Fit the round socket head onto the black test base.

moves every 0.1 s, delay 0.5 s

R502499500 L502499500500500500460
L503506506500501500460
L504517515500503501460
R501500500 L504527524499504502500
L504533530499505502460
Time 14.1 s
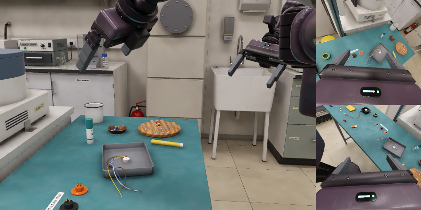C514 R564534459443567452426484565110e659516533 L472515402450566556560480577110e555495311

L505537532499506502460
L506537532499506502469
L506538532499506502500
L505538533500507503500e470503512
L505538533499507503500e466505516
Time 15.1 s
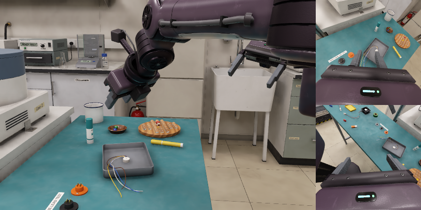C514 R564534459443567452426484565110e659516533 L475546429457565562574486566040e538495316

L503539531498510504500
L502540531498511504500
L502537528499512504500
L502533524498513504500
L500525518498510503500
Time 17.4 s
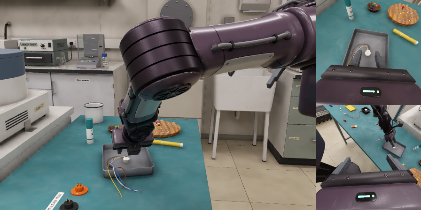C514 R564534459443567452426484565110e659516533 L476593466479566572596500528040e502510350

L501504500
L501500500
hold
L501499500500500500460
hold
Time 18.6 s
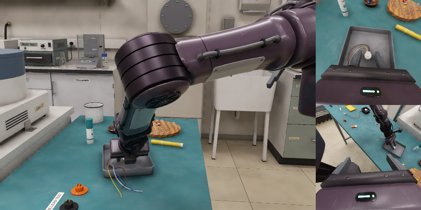C514 R564534459443567452426484565110e659516533 L474602470482565574597500523034e499514357

L498475496500492500500
L493469490500488500500
L487469483500484500500
L480475476500482500500
L475484470500481500500
L473493467500481500500
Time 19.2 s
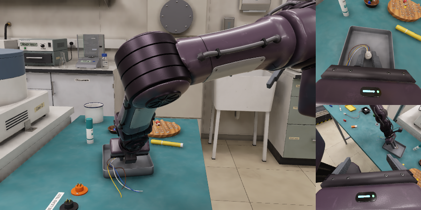C514 R564534459443567452426484565110e659516533 L474600470480565573597500526021e500513356

L473498467500482500500
L472501466500481500500
L472503466500481500500
L473505466500482500500
L474506465500481500500
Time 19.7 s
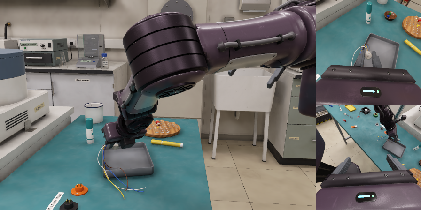C514 R564534459443567452426484565110e659516533 L465586459459565564584500554021e504507346

L476507465500481500500
L478509464500481500500
L484510462500481500500
L493511461500482500500
L504510462499483500500
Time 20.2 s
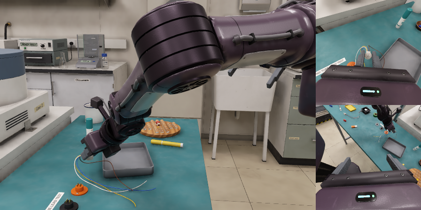C514 R564534459443567452426484565110e659516533 L448588438438565544557499582021e508505340

L514507467500484500500
L517505475500488500500
L514502483500492500500
L509501491500496500500
L505500496
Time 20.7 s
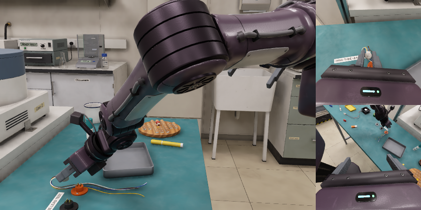C514 R564534459443567452426484565110e659516533 L439594417427566519524499597021e509504339

L503499498
hold
hold
hold
hold
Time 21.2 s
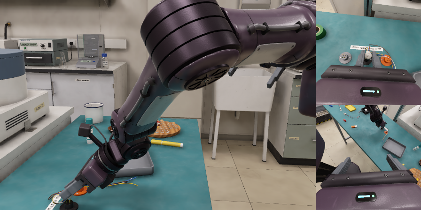C514 R564534459443567452426484565110e659516533 L445596407425566507508498600021e510503337

L501500499499500500500
L501502499
L501502499
L501502499
L501502500
L501502500
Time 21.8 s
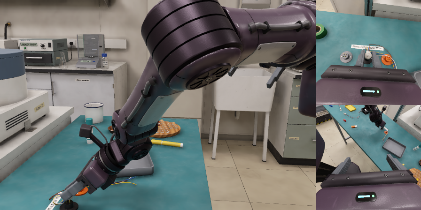C514 R564534459443567452426484565110e659516533 L446596406425566507508499600021e511503336

L501502500
hold
hold
L501504500
L500506500
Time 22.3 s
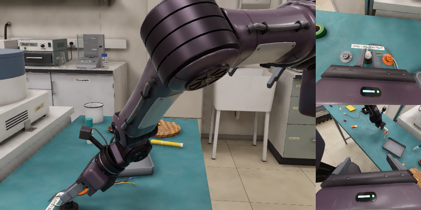C514 R564534459443567452426484565110e659516533 L446597406425566506508499600021e510503337

L499508500
L499510500
L499510500
L499510500500500499500
L500505500
L500502500
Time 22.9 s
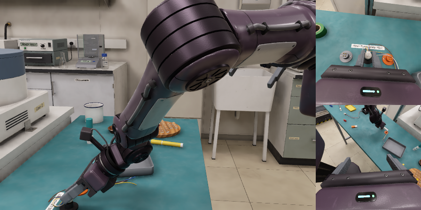C514 R565534459443567452426484565110e659516533 L446598406424565506508499600021e510504338

L501500500
L501499500
L501498500
hold
hold
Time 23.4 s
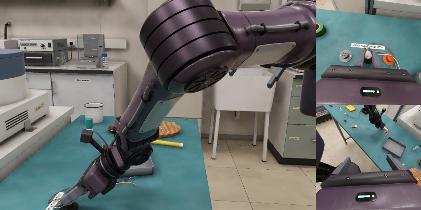C514 R564534459443567452426484565110e659516533 L446599406424565506507499600021e509504338

L501498500500500500515
hold
hold
hold
hold
hold
